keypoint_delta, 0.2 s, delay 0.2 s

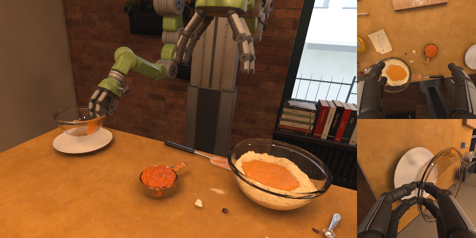R -290 333 798, -33 78 -53, -40 -63 -67, 0, tips 18 -5 144, 18 8 147, -18 9 147, -18 -5 145. L 73 69 475, -7 99 -10, -84 -1 55, 126, tips 18 74 147, 18 -74 147, -18 -74 147, -18 74 147. Camera 417, 2 39 92, 100 -4 0

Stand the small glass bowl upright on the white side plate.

R500506500499498498499498499t499529480i501455463m501453458r501540468 L500500500
